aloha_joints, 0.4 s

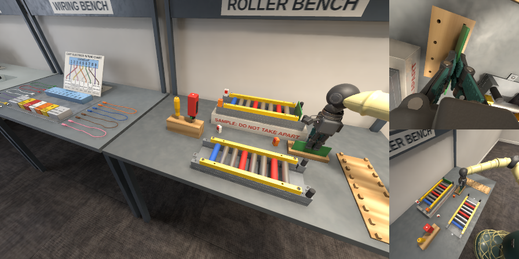R joints 115 55 64 99 103 84 -43, 755 -351 67, -1 0 -100, -99 12 1, 3. Torso joints 528. Base. Camera 135 21 540, 77 20 -61, 25 -97 0
[2.009, 0.966, 1.118, 1.736, 1.804, 1.458, -0.748, 0.03, 0.528, 0.000, 0.000, 0.000]

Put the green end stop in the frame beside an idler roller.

[2.081, 0.968, 1.154, 1.747, 1.858, 1.550, -0.940, 0.00, 0.528, 0.000, 0.000, 0.000]
